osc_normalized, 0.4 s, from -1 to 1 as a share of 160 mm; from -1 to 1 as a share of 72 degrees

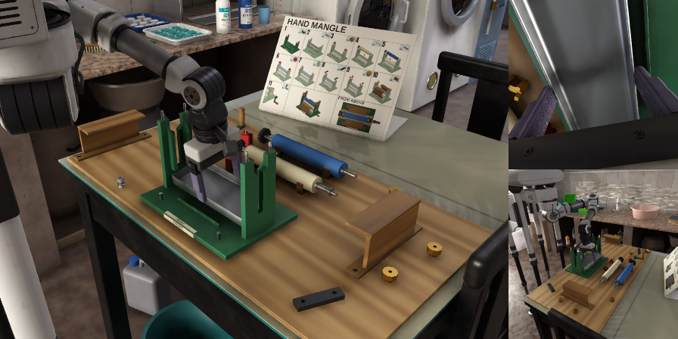R 568 -3 68, 14 0 -99, -99 1 -14, 89. Base. Camera 9 -705 609, 59 64 -49, 73 -68 0

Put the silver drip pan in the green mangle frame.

[-0.106, 0.005, -0.008, 0.002, 0.098, 0.006, -0.44, 0.000, 0.000, 0.000]
